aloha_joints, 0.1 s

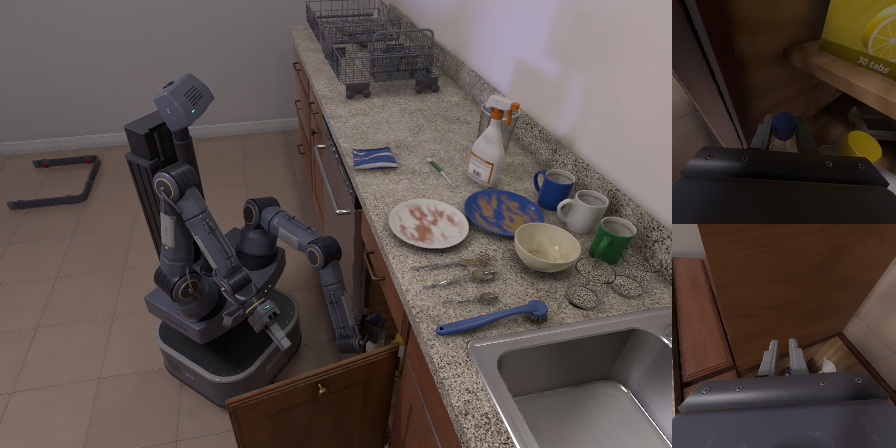R joints -80 30 -75 138 25 -22 -97, 466 -200 520, 84 -16 -51, -51 8 -86, 14. L joints -15 91 -9 60 -70 86 -31, 546 230 235, 0 91 -40, 100 0 0, 30. Torso joints 128. Camera 989 -775 1555, -41 66 -62, 85 53 0
[-0.269, 1.584, -0.166, 1.046, -1.222, 1.505, -0.537, 0.28, -1.394, 0.532, -1.312, 2.408, 0.431, -0.393, -1.689, 0.13, 0.128]

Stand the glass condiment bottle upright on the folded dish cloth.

[-0.337, 1.579, -0.144, 1.031, -1.200, 1.555, -0.550, 0.00, -1.390, 0.532, -1.309, 2.410, 0.430, -0.396, -1.687, 0.13, 0.128]
